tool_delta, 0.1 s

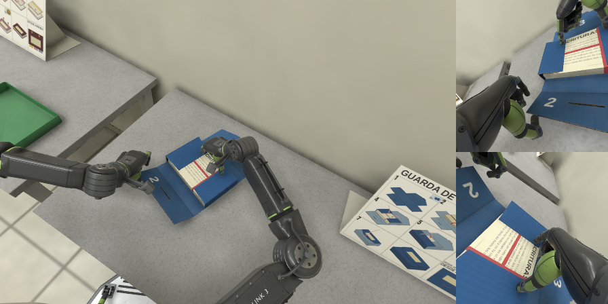R 43 708 416, 2 100 0, -66 1 75, 65, tips 14 -8 123, 14 100 125, 6 44 74, -10 40 66, -22 39 60. L -181 699 346, 2 100 10, -22 10 -97, 27, tips 16 -18 106, 16 -77 108, 6 -44 75, -10 -40 66, -21 -39 60. Base. Camera 751, 12 83 54, 99 -14 0

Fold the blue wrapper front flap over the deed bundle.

R500498515502501500485t501505501i502497501m500500500r499500500l500500500 L505492496500500499498t504498499i500500500m500500500l500500500 B500500500
